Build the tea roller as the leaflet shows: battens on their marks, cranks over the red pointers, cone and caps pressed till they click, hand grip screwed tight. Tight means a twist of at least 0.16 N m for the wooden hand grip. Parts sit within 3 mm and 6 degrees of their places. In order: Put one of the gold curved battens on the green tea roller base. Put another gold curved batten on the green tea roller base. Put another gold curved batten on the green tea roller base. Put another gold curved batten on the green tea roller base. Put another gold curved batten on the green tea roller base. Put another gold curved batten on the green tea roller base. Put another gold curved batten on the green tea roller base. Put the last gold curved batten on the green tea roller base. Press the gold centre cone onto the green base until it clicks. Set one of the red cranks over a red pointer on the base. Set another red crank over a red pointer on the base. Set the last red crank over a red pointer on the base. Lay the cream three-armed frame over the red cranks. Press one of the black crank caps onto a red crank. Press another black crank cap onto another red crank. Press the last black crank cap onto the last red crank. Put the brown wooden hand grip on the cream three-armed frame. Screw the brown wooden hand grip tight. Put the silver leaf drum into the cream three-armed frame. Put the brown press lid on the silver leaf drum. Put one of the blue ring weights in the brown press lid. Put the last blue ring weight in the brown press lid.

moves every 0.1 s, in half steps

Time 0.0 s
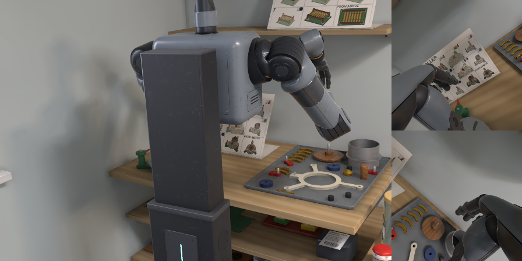C517 R608600679500600499551500586096t517487622i529606624m506607625r482607621e598608587 L497600700500600501450501414096t517513622i529394623m506393625r482393621e471624630

hold
Rm500498500
Rm500481499r501490501
Rm500456486r504458495
Ri500499500m500445464r505437468
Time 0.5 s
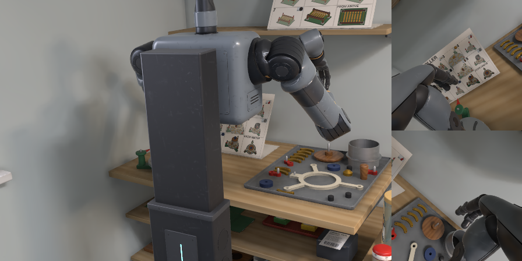C517 R608600679500600499551500586086t517487622i529606624m506574618r485579620e598608587 L497600700500600501450501414096t517513622i529394623m506393625r482393621e471624630

Rm500458457r504448448
Rm500481469r501476454
Rr500496476
Rm500498493r500500492
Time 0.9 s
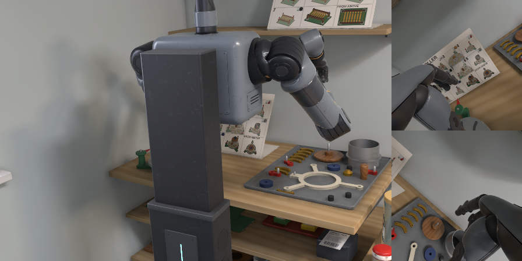C517 R608600679500600499551500586071t517487622i529605624m506544579r487540569e598608587 L497600700500600501450501414096t517513622i529394623m506393625r482393621e471624630

Rm500500495
R495498496500498500500
R489496488500492500500
R478510475500482500500
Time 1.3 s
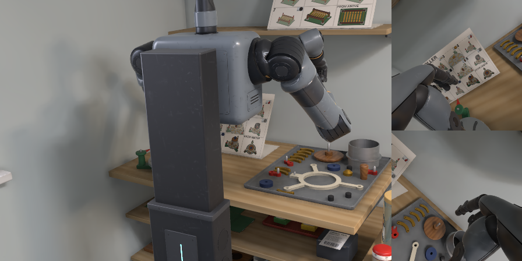C517 R606600678501600499547500588071t517487622i529605624m506544575r487540567e597608587 L497600700500600501450501414096t517513622i529394623m506393625r482393621e471624630

R470532464500472500500i500499501
R462554457501462502500t500506502i499490502
R457570452501454502500t500511502
R457580450501452502500t500511501
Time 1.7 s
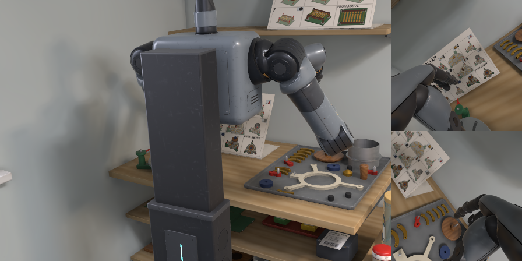C517 R598613668500600500518500598059t517495624i528596626m506544575r487540567e595614572 L497600700500600501450501414096t517513622i529394623m506393625r482393621e471624630

R457582450500452500500t500505500i500497499
R456584453500452500500t500499500i500501500
R458586454501452502500t500506501i500493501m500500499r500500499
R460586453499452503500t500502500i500499500m500499500r500500499
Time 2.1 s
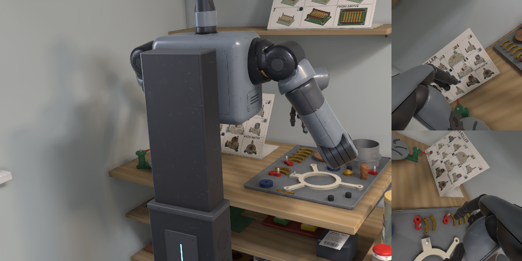C517 R589632658501600500481500598052t517500624i528592626m506544575r487540567e591616553 L497600700500600501450501414096t517513622i529394623m506393625r482393621e471624630

R461586455499454503500r500501500
R462588457500454500500r500500501
R463588458500456500500
R461588459500458500500e495494469
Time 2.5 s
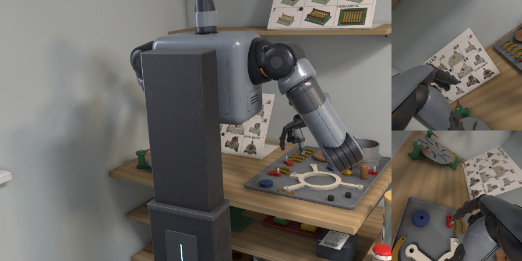C517 R581651648501600500449500586053t517499624i528593625m506543575r487540567e590614541 L497600700500600501450501414096t517513622i529394623m506393625r482393621e471624630

R464590460500460500500m500501500e494496476
R468586465501466502500e497496486
R476576472501472502500e498496492
R483562480500482500500
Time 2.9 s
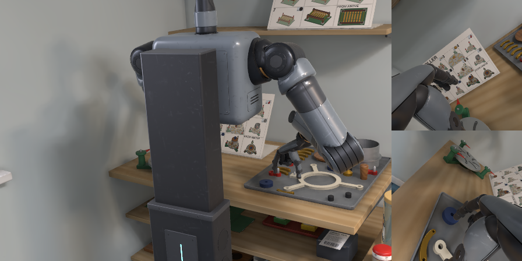C517 R574669641500600500429500571053t517499624i528593625m506544575r487540567e589613538 L497600700500600501450501414096t517513622i529394623m506393625r482393621e471624630

R490546489500490500500
R495528494
hold
hold
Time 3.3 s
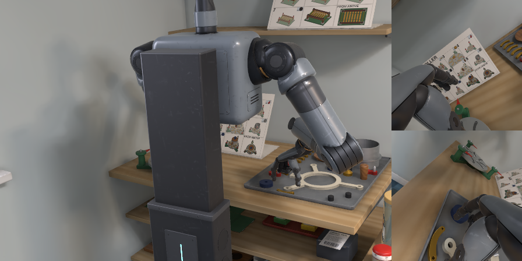C517 R573675640500600500427500569053t517499624i528593625m506544575r487540567e589614538 L497600700500600501450501414096t517513622i529394623m506393625r482393621e471624630

R500500500
R497508495499498498500
R495518489497494499500
R495524489
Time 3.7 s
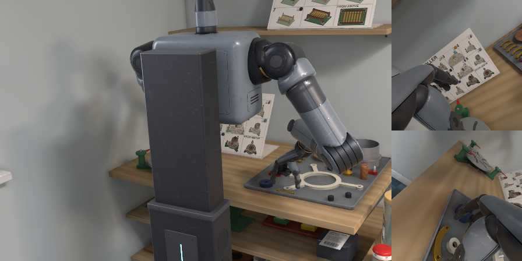C517 R572677638500600499426501567053t517499624i528593625m506544575r487540567e589614538 L497600700500600501450501414096t517513622i529394623m506393625r482393621e471624630

R496526493500498500500
R498526496
R499522498
R500516500
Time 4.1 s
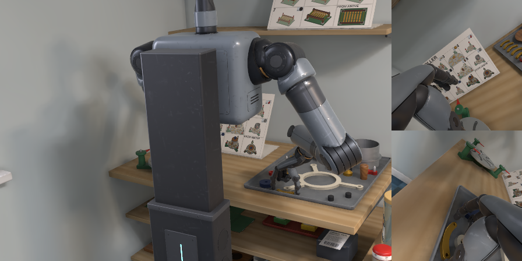C517 R572683638500600499425501566053t517499624i528593625m506544575r487540567e588614538 L497600700500600501450501414096t517513622i529394623m506393625r482393621e471624630

R500514500
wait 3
R502502499i500501500
R502500499t500503500i500498500
R500498500t500505500i500495500
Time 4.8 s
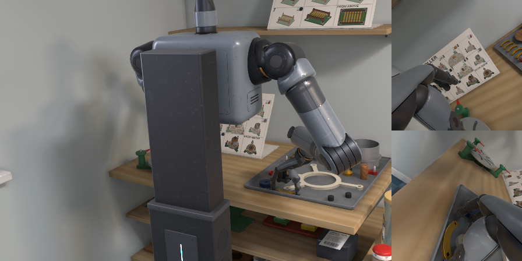C517 R572683638500600499425501566053t517499624i528593625m506544575r487540567e588614538 L497600700500600501450501414096t517513622i529394623m506393625r482393621e471624630

R500498500t500505500
Rt500505500i500495500
Rt500505500i500495500
Rt500505500i500495500
Rt500501500i500499500
Rt500505500i500495500m500500499r500500499
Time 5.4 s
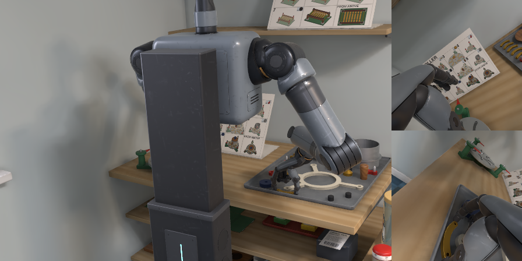C517 R572683638500600499425501567044t517505623i527587625m506544575r487540567e588614538 L497600700500600501450501414096t517513622i529394623m506393625r482393621e471624630

Rt500509500i499491500m500500497r500500497
Rt500511500i499489500
Rt501510500m500500497r500500497
Rt501511500i499489500m500500497r500500497
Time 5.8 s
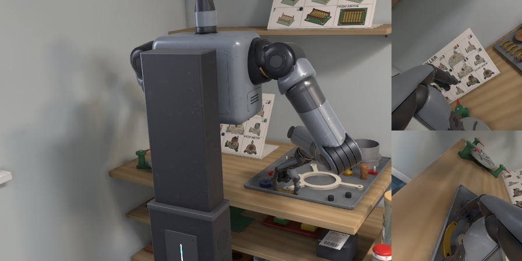C517 R572683638500600499425501567042t516506623i527586625m506544572r487540564e588614538 L497600700500600501450501414096t517513622i529394623m506393625r482393621e471624630

Rt502511500m500500497r500500497
R502500499m500500497r500500497
R509500495
R515498490m500500497r500500497
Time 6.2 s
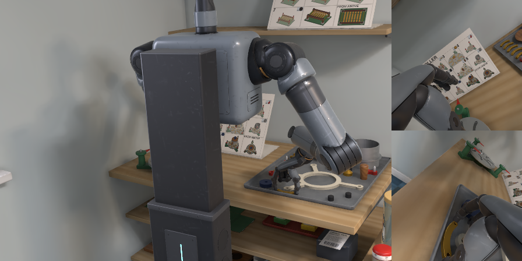C517 R573683637500600499425501567042t516507623i527586625m506544568r487540561e588614538 L497600700500600501450501414096t517513622i529394623m506393625r482393621e471624630

R520498485
R521498485500498500500
R523498484m500500497r500501498
R525500483
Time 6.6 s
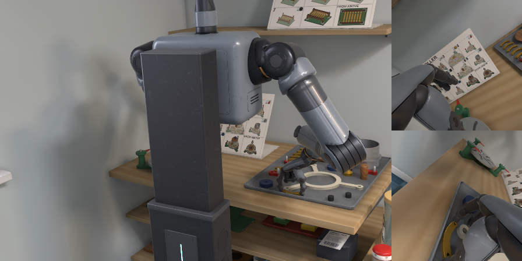C517 R578682634500600500425501566042t516506623i527586625m506544566r487540558e590612535 L497600700500600501450501414096t517513622i529394623m506393625r482393621e471624630

R526500485500496500500
R528500485500492500500t502511500m500501499r500502499
R532500488500484500500
R534500492500476500500
